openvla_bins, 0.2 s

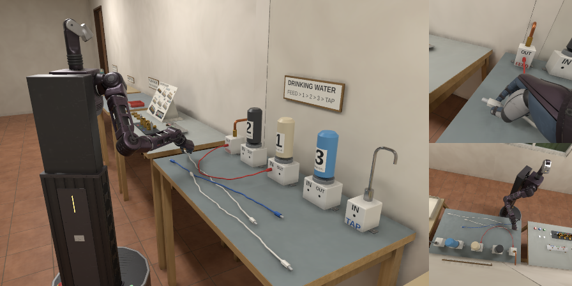R -159 48 1731, -22 66 72, 90 -15 41, 4, tips 13 27 104, 13 49 105, 5 37 57, -8 34 51, -18 33 46. Base. Camera 636, -1 -95 -32

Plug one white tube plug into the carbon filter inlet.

119 137 94 128 120 125 0 129 132 126 129 124 126 128 128 127 128 128 127 128 128 127 128 128 128
